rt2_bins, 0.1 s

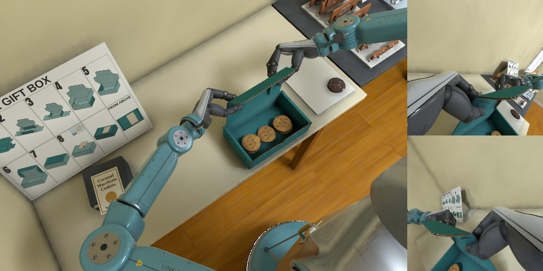R 523 -97 160, -37 84 -41, 92 38 -5, 4, tips 13 27 124, 18 46 124, 4 46 123. L 515 32 159, -25 -88 -41, -97 25 5, 4, tips 15 -29 124, 23 -48 125, 5 -47 125. Base. Camera 161 284 900, 38 -16 -91, -50 -86 -6

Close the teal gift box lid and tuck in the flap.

0 134 128 128 128 128 128 255 128 128 128 128 128 128 128 128 128 134 128 128 128 128 128 255 128 128 128 128 128 128 128 128 128 128 128 128
